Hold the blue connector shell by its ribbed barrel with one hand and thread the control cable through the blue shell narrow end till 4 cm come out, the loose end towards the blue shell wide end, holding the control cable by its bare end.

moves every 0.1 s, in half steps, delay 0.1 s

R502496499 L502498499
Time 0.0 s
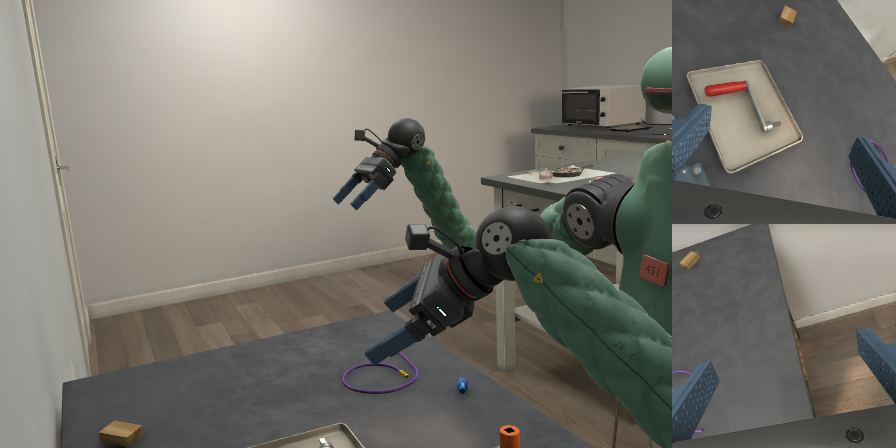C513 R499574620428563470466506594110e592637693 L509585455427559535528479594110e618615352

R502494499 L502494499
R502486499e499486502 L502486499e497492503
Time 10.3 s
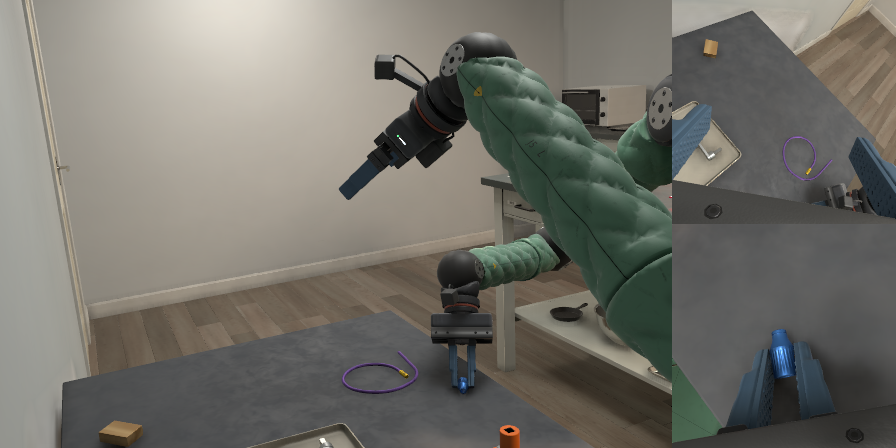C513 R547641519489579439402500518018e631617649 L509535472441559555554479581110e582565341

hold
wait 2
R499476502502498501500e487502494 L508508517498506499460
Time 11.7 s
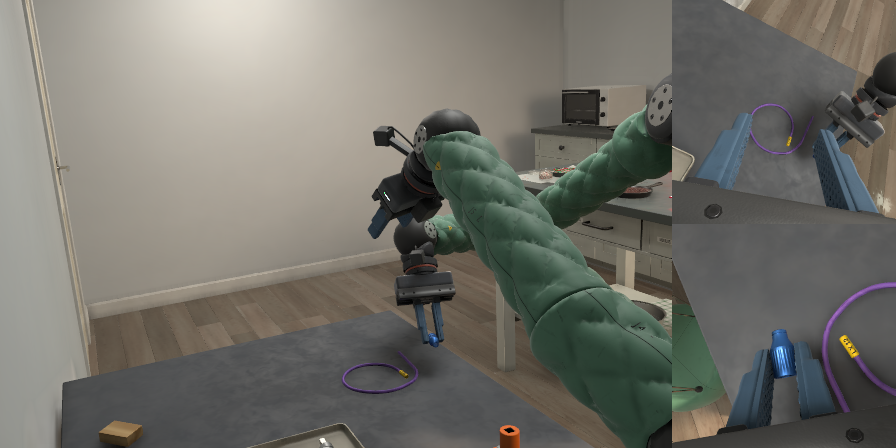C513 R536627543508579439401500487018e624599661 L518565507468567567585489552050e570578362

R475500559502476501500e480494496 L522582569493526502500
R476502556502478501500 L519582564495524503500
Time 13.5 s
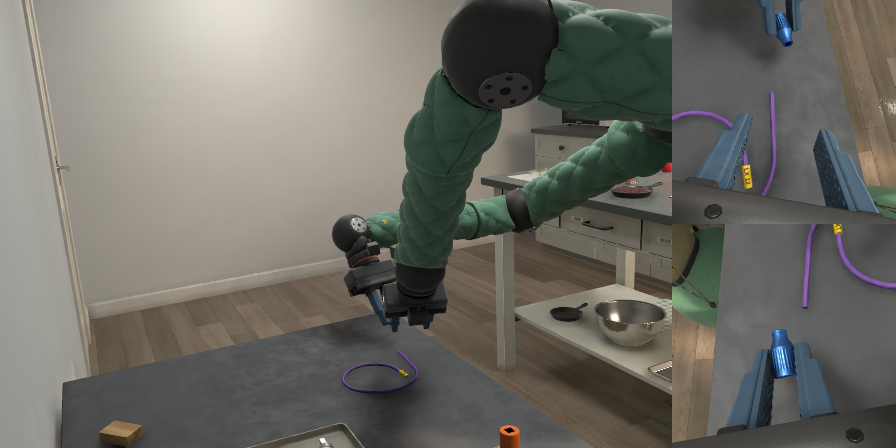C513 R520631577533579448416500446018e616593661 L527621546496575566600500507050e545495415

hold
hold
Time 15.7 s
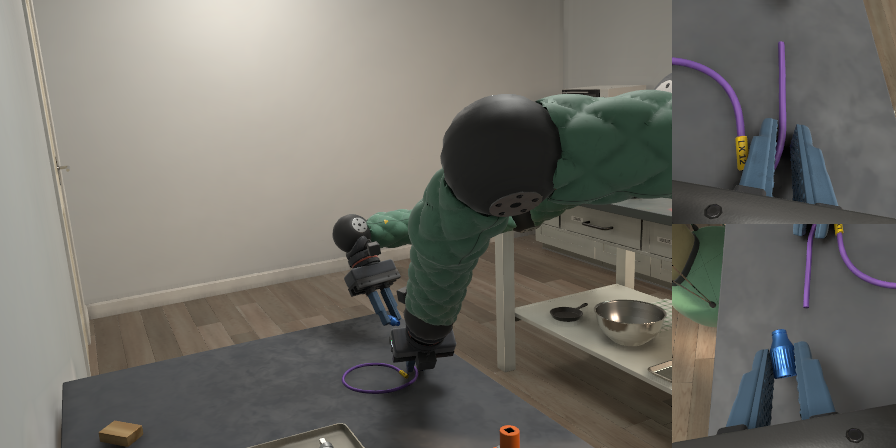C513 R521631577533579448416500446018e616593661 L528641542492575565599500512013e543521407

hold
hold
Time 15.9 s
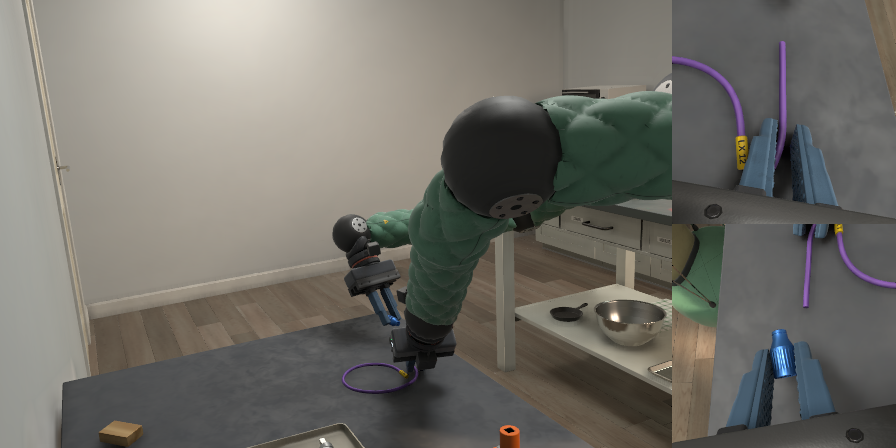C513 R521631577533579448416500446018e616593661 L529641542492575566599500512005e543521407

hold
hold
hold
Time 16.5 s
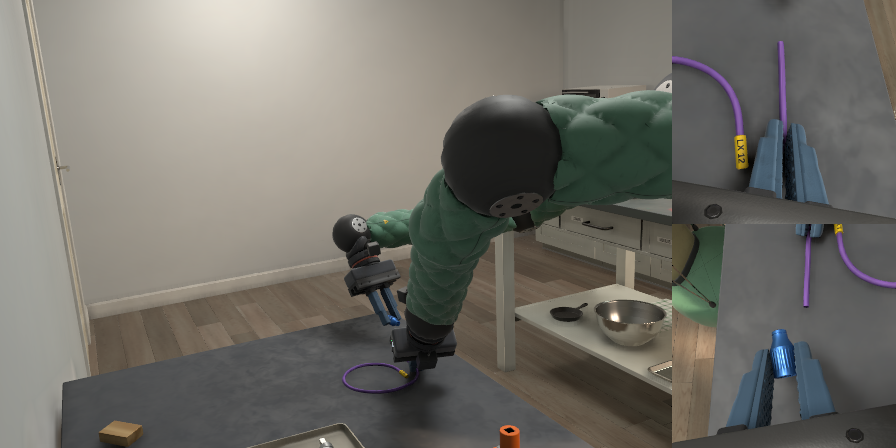C513 R520631577533579448415500447018e616593661 L528640542492575565599500512005e543520407

R512508489500498500500 L504460499500486500500e505530468
R516514482 L505472497500476500500e507580446
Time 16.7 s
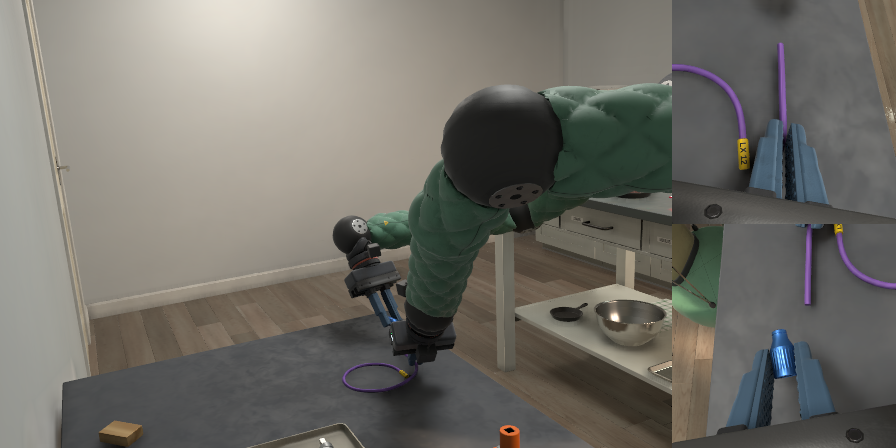C513 R521632576533579448416500446018e616593661 L528636542490576565599500516005e543522403

R515516477 L503486497500472500500e510596457
R514514481499498502500 L501492498501472502500e509584476
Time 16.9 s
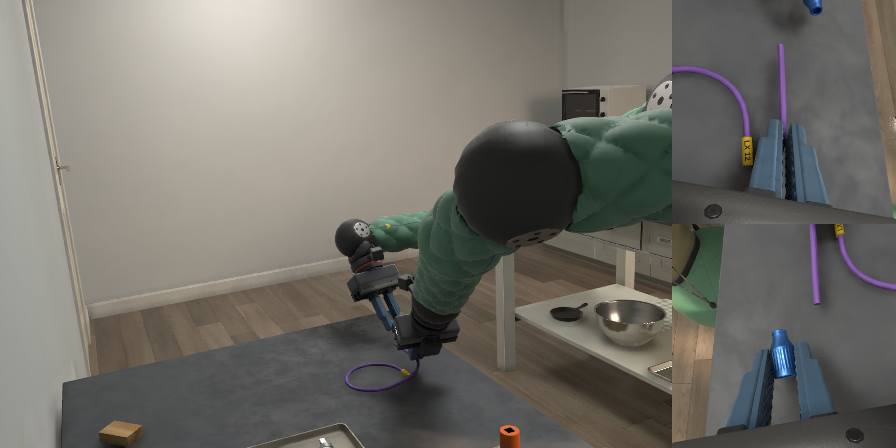C513 R523634574534579448416500446018e617595660 L528634542483576563597500526005e545531397

R510510488 L501496498501478502500e506558485
R509506492 L501498498502486501500
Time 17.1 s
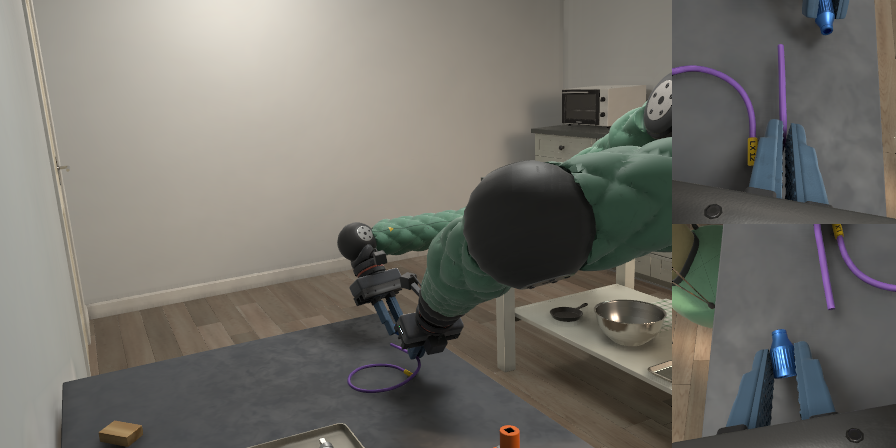C513 R524636572534579448416500445018e617596660 L528634542477575562594500534005e546538394

R503500497 L500496500500494500500
hold
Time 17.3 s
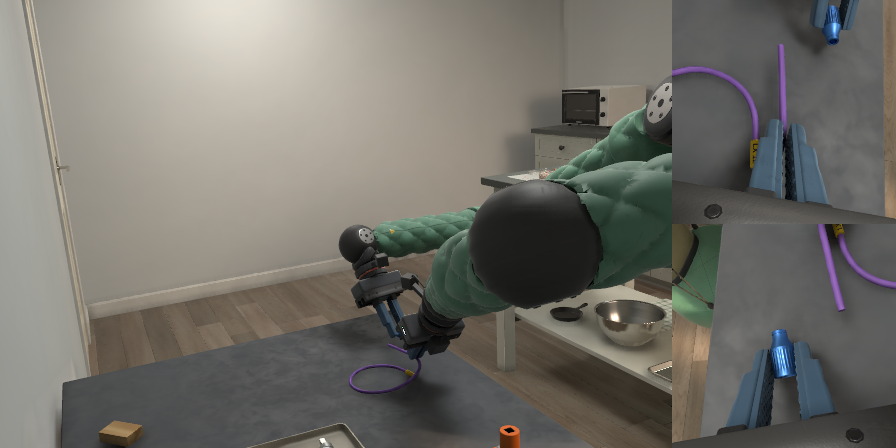C513 R524636572533579448416500445018e617596660 L528634542476575561593500537005e546540394

hold
R503496497
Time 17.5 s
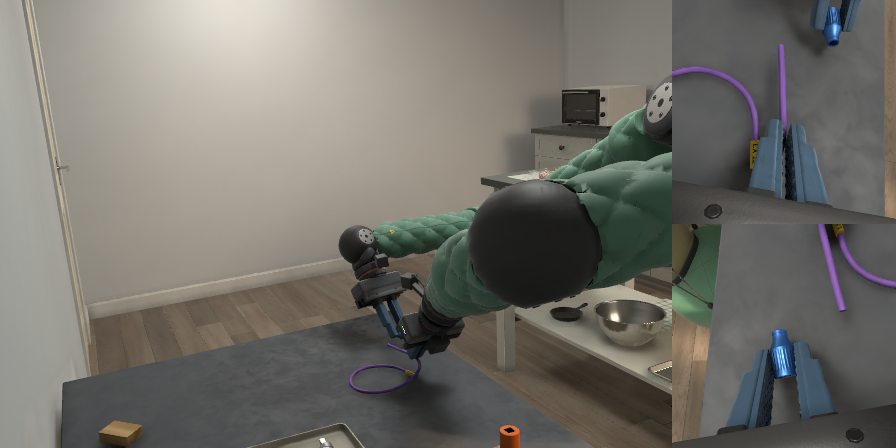C513 R524637572534579448416500445018e617596660 L528634542476575561593500537005e546540394

hold
R502496499
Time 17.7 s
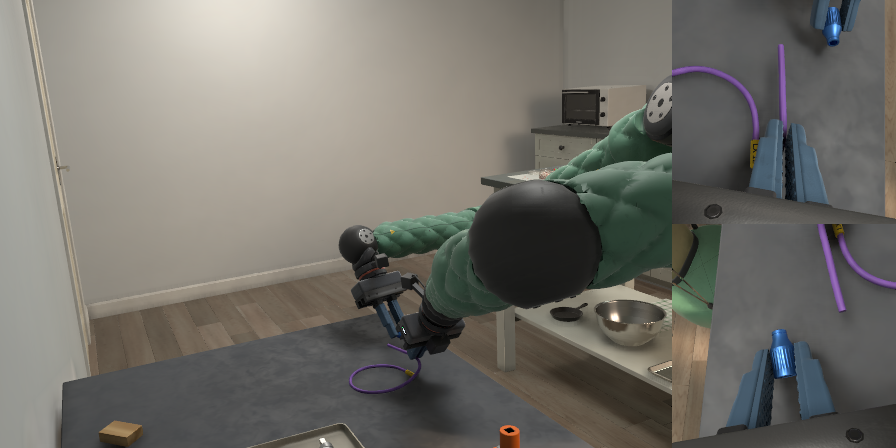C513 R524636572534579448416500445018e617596660 L528634542476575561593500537005e546540394

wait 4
R503496497 L505496497
R501496496 L507496498
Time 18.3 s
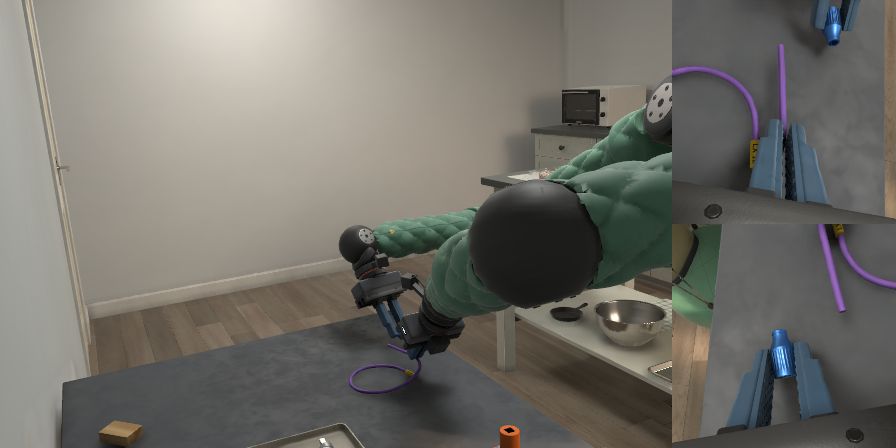C513 R524636572534579448416500445018e617596660 L528634542476575561593500537005e546540394

R501496496 L507496498
hold
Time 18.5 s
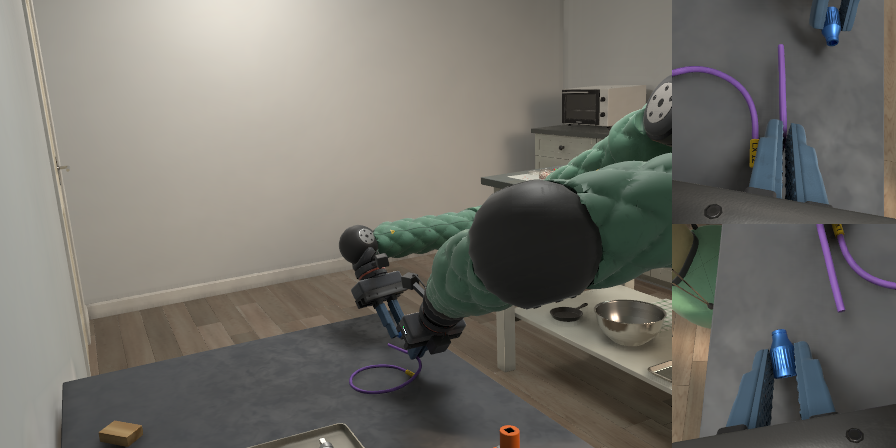C513 R524636572534579448416500445018e617596660 L529634542476575561593500537005e546540393

hold
R490496493
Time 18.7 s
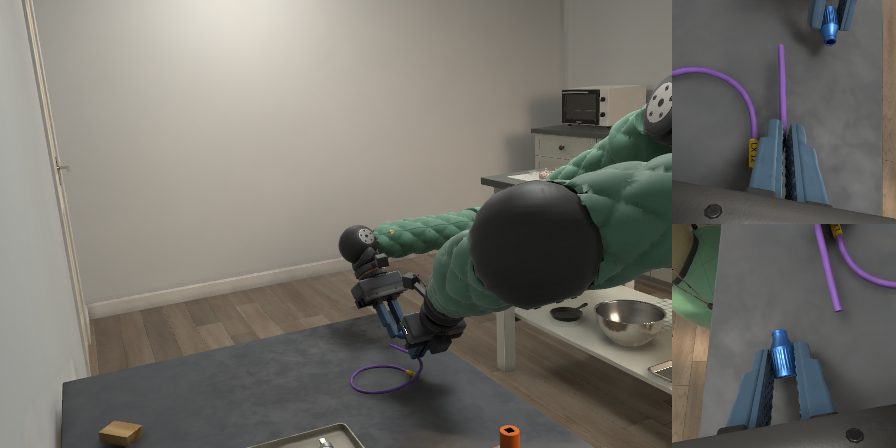C513 R524636572534579448416500445018e617596660 L529634542476575561593500537005e546540393

R473496484501500498500
R463496475499500498500
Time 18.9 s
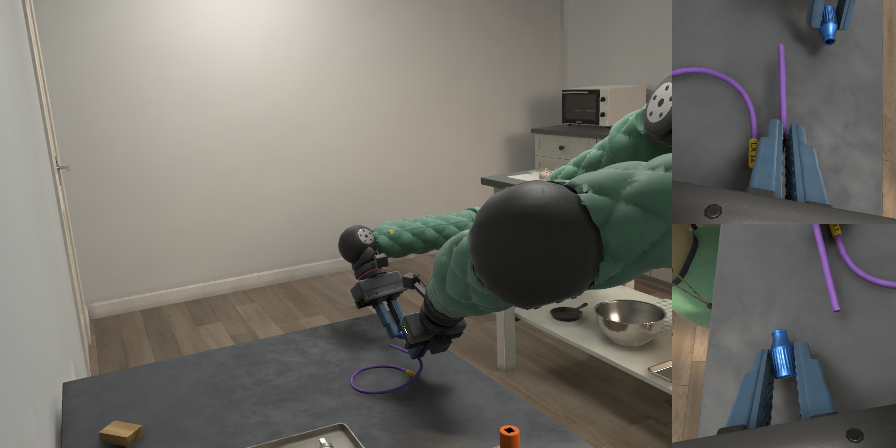C513 R522636571534579448416500445018e614598658 L529634542476575561593500537005e546540393

R461496468
R473496471
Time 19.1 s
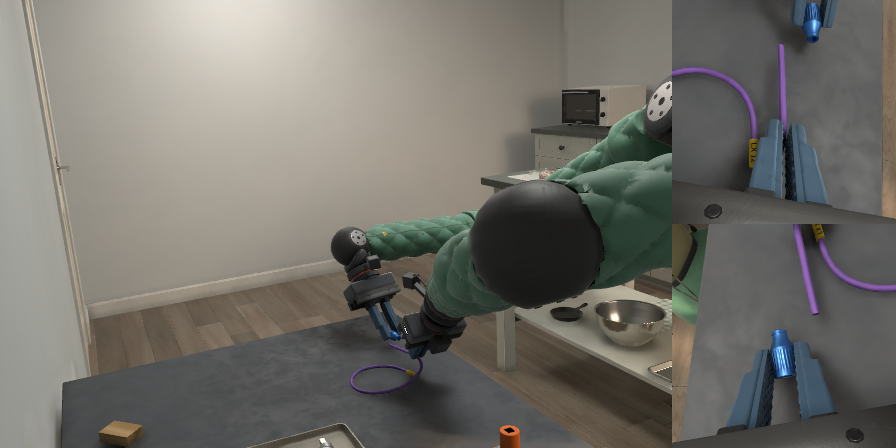C513 R518636568535578448416500445018e610600654 L529634542476575561593500537005e546540393

R485496481
R495496490
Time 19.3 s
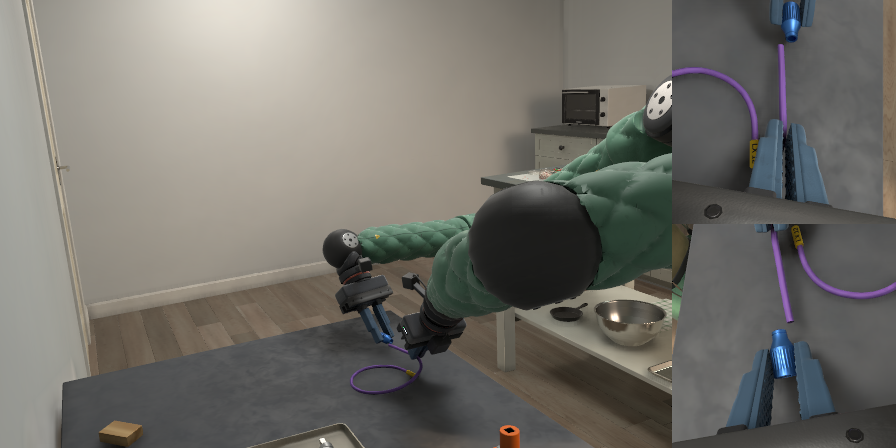C513 R515636565535578448417500445018e608601652 L528634542476575561593500537005e546540393

hold
hold
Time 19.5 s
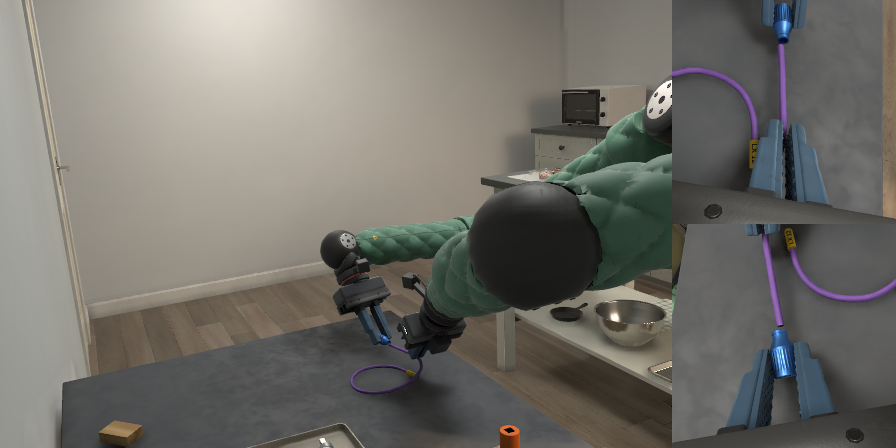C513 R514636565535578448416500445018e608601652 L529634542476575561593500537005e546540393

R502496499498500499500
hold
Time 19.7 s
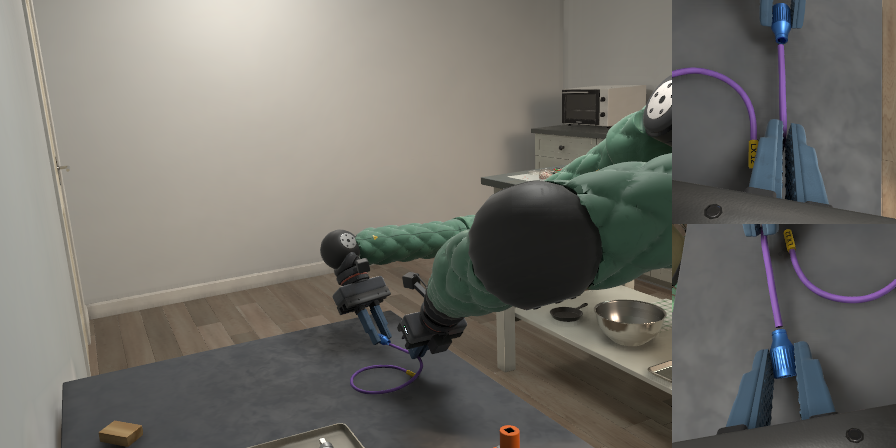C513 R514636565534578448416500445018e608601652 L529634542476575561593500537005e546540393

hold
R501498496
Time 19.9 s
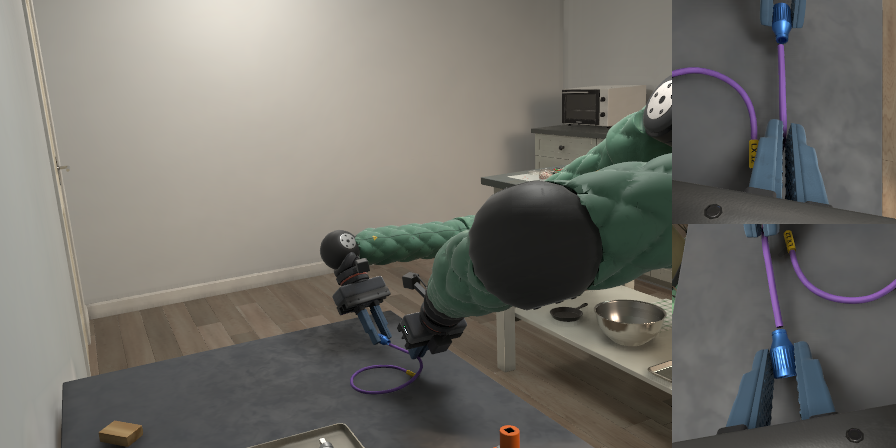C513 R514636565535577447416500445018e608601652 L529634542476575561593500537005e546540393

R502500494
R505498491
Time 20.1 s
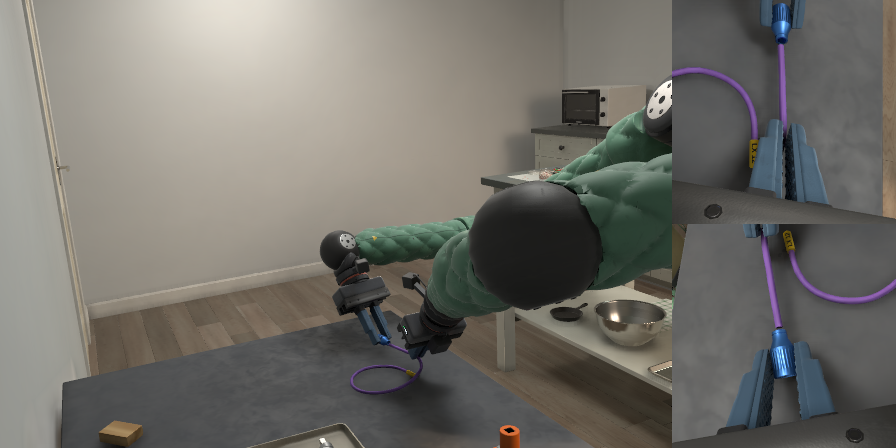C513 R514637564535577447416500445018e607602652 L529634542476575561593500537005e546540393

R507496490
R509496490
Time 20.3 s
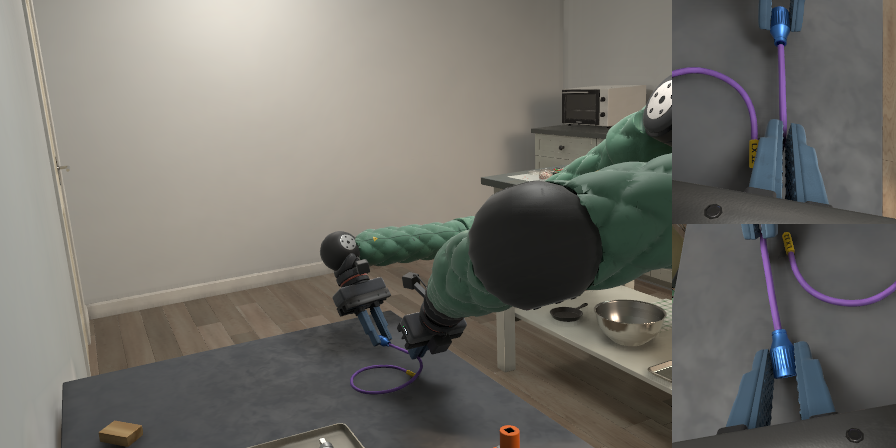C513 R515637563535577447416500445018e607602651 L529634542476575561593500537005e546540393

R509496490 L502496499
R509496490 L499496502
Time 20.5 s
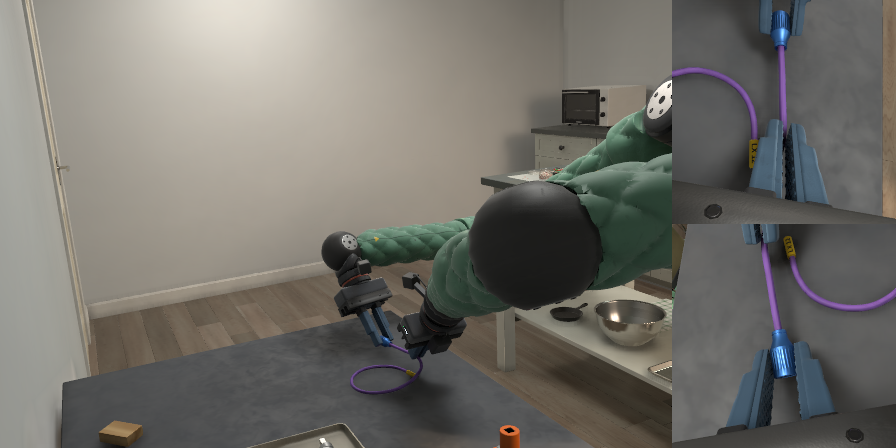C513 R515636562535577447416500445018e608602651 L529634542476575561593500537005e546540393

R510496488 L496498507
R510496486499500498500 L492498512
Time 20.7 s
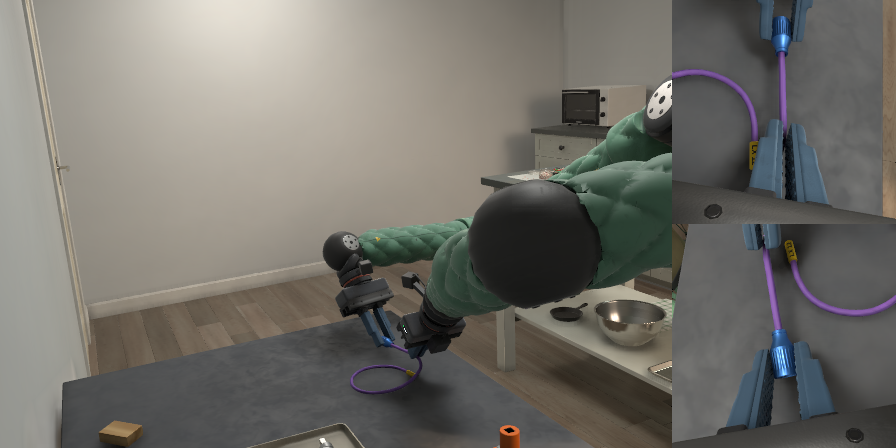C513 R516636561535577447416500445018e608602651 L528634543476575561593500537005e546540394

R511496482 L491496516
R514496479 L488496520e494504529
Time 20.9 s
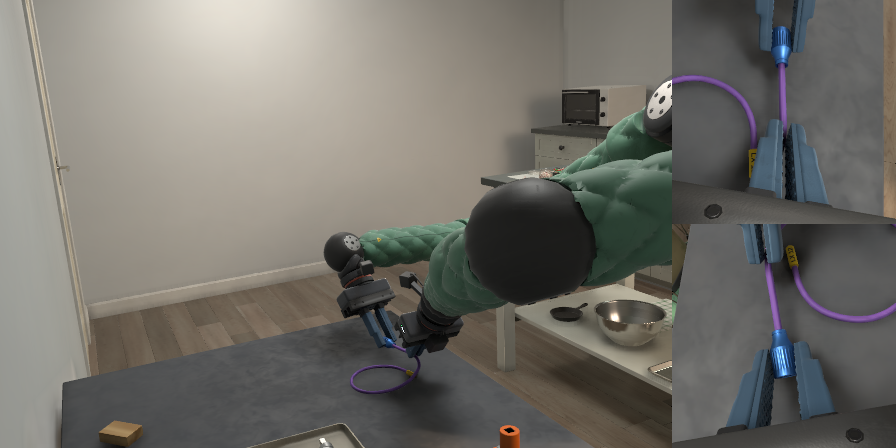C513 R517636560536577447416500445018e608603651 L527634545476575561593500537005e545539396

R516494480 L488496520e493504531
R516494480 L488498520e493500533
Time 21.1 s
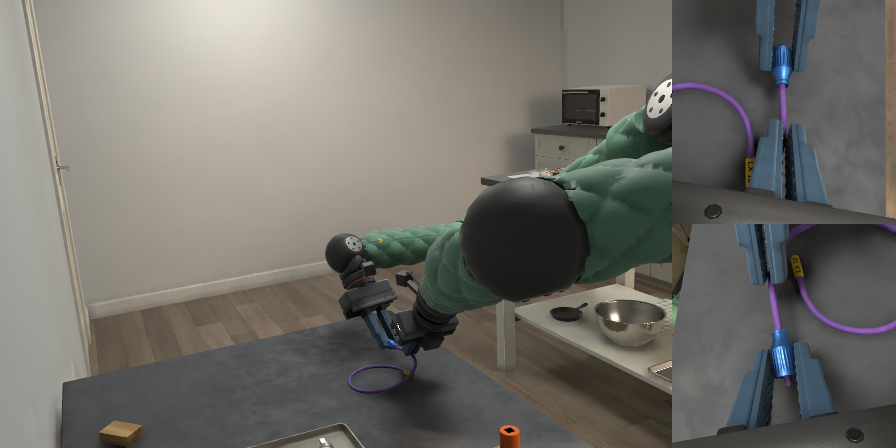C513 R518636558536577447416500445018e608602651 L525634547476575561593500537005e545540399

R513498483 L491498516e492494527
R508494488 L492496512
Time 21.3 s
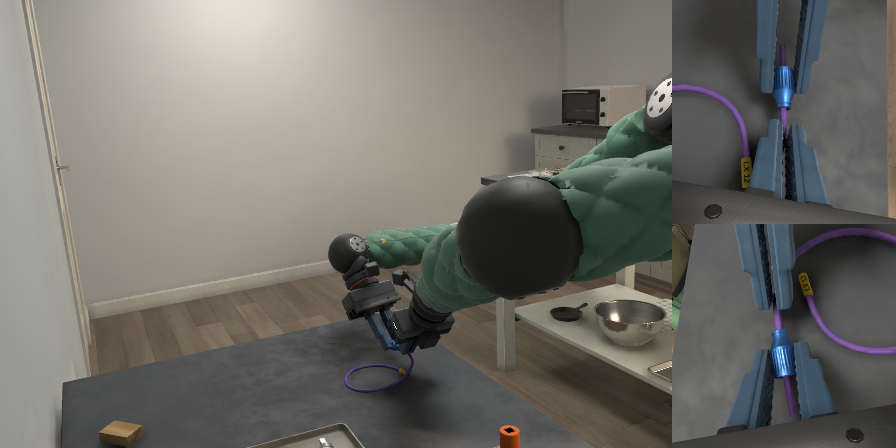C513 R520636556536577447416500445018e608603650 L524634549476575561593500537005e544539401

R507496490 L496498507
hold
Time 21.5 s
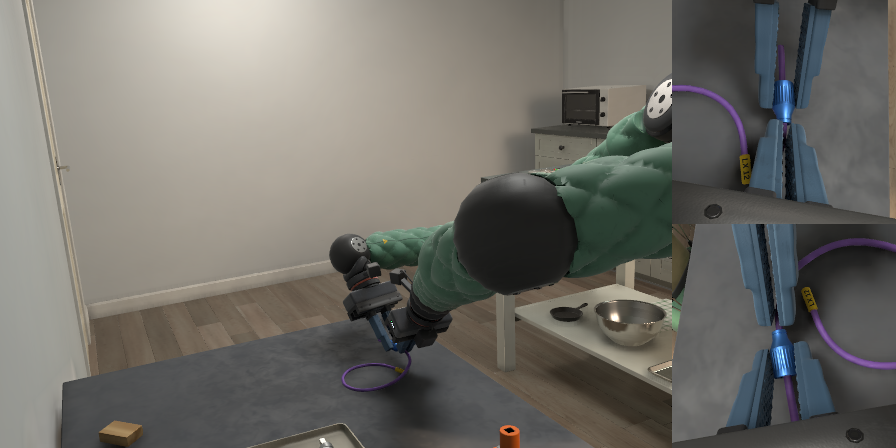C513 R520636555536577447416500445018e608603650 L523634550476575561593500537005e544539402

hold
hold
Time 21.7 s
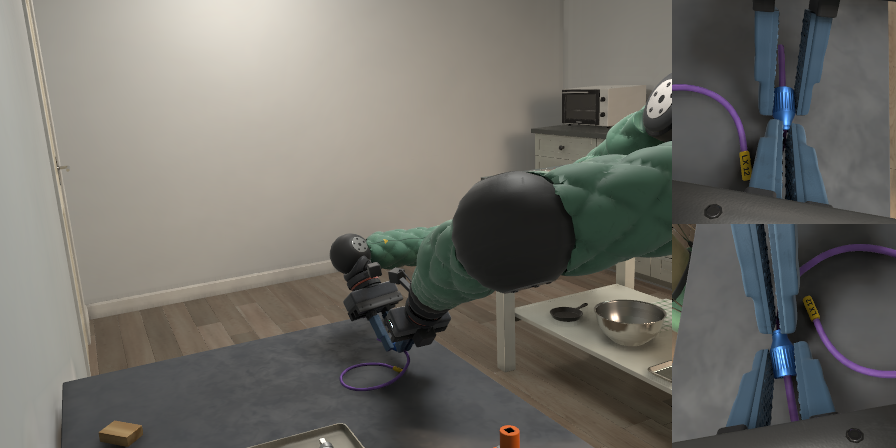C513 R520636555536577447416500445018e608603650 L523634550476575561593500537005e544539402

hold
R502504499 L502506499
R502512499501500502500 L502514499
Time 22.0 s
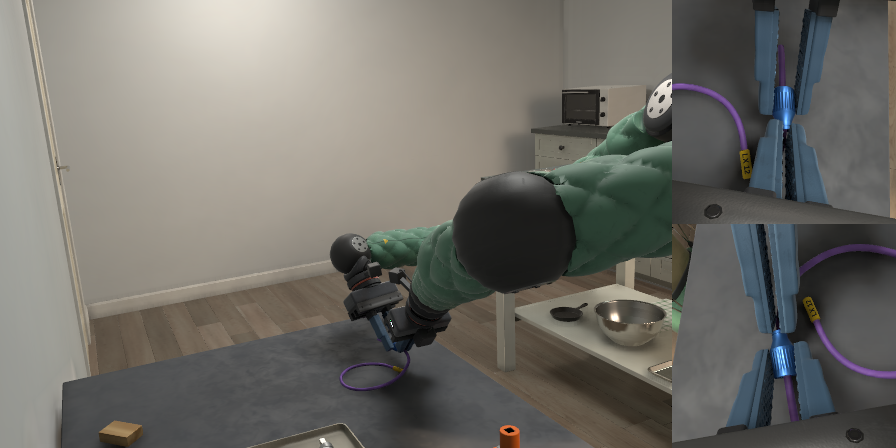C513 R520636555536577447416500445018e608603650 L523634550476575561593500537005e544539402

R502518499503500503500 L502520499
R502518499503500503500 L502518499
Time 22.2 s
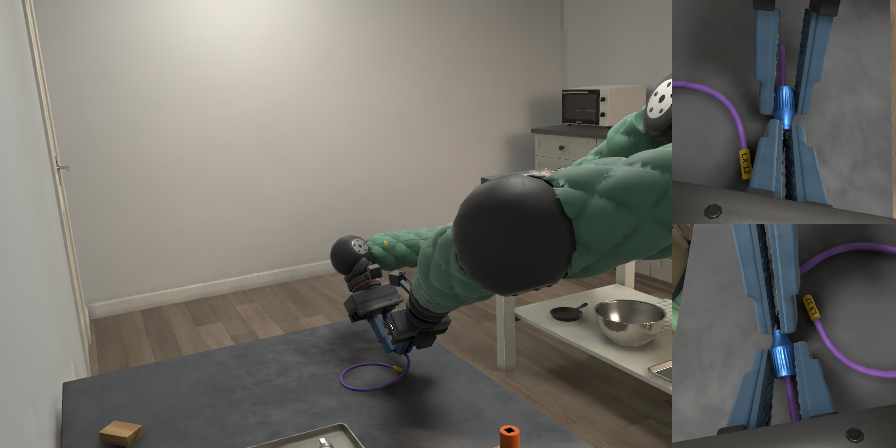C513 R520638555535577447416500445018e609604650 L523636550476575561593500537005e544541402

R502514499501500502500 L502512499
R502506499 L502506499
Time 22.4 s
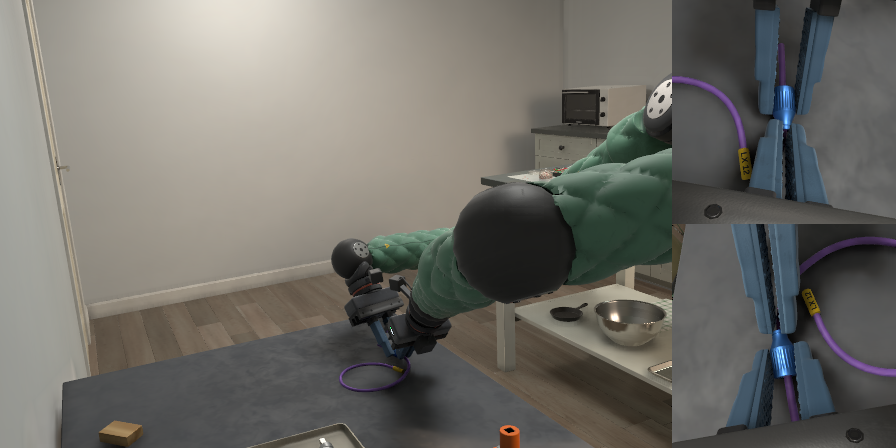C513 R520640555534578448416500445018e609604650 L523638550476575561593500537005e544543403

R502500499
hold
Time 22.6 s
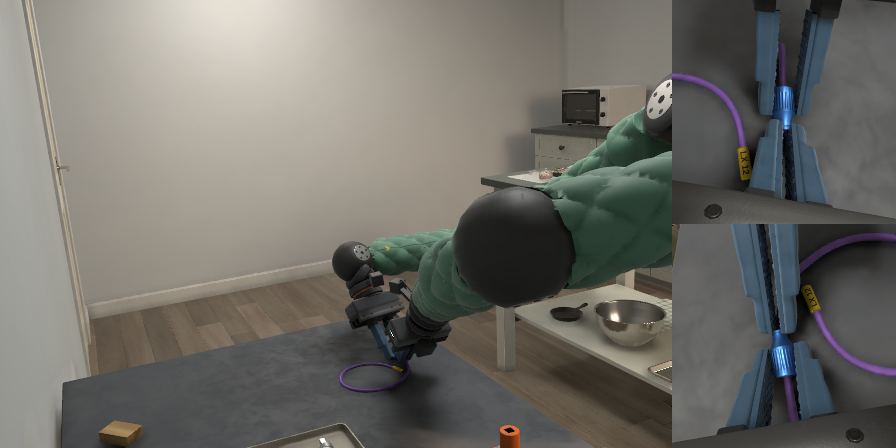C513 R520641555534578448416500445018e609604650 L523639550476575561593500537005e544543403

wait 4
L501496498
hold
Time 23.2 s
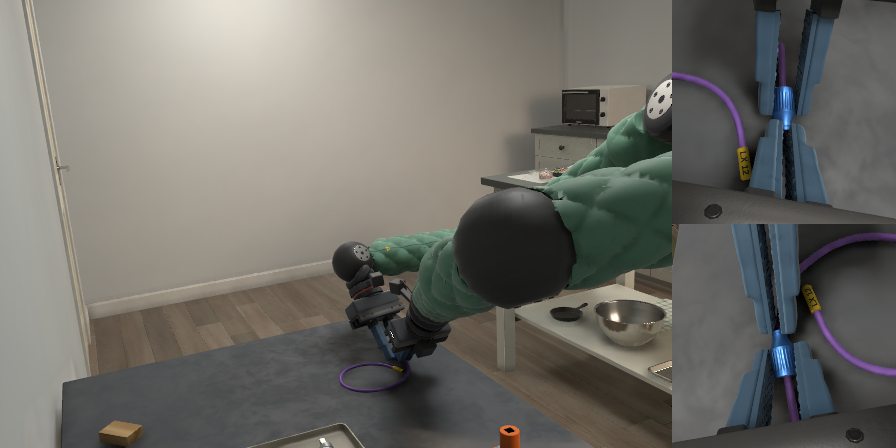C513 R520641555534578448416500445018e609604650 L523639550476575561593500537005e544543403

hold
hold
